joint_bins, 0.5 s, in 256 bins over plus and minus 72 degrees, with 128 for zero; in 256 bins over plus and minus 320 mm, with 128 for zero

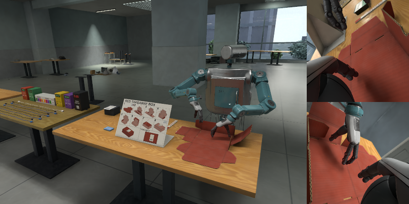R joints 54 46 -49 117 52 -67 16, 507 -144 863, 5 4 -100, 76 65 6, 96, tips 15 -12 123, 21 106 124, 4 106 125. L joints 63 18 -55 73 69 -66 -33, 569 44 789, -1 1 -100, -32 95 1, 96, tips 15 11 123, 21 -103 125, 4 -106 125. Torso joints 241. Base. Camera 1944 250 1451, -84 -46 -29, -47 88 -3

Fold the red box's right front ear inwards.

102 141 130 161 94 123 167 254 128 128 128 128 128 128 128 128 128 125 125 127 120 128 134 121 255 128 128 128 128 128 128 128 128 128 128 128 128 128
